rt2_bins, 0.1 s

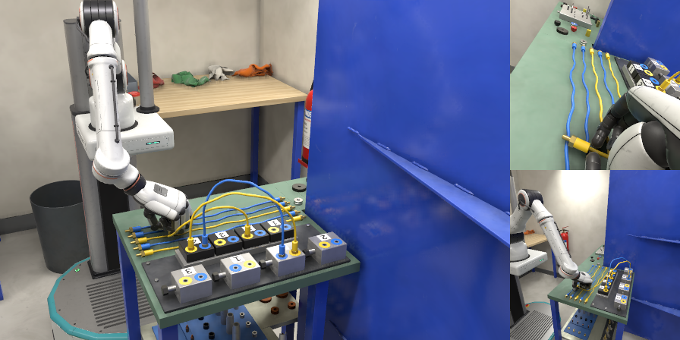R 558 52 4, -19 10 -98, 40 92 2, 0, tips 24 49 155, 26 80 157, 9 62 105, -14 58 94, -30 55 84. Base. Camera 1834 -303 787, -82 40 -41, 43 90 2

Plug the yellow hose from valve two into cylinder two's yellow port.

0 128 128 128 128 128 128 255 128 129 127 129 127 127 128 128 128 128 128 128 128 128 128 128 128 128
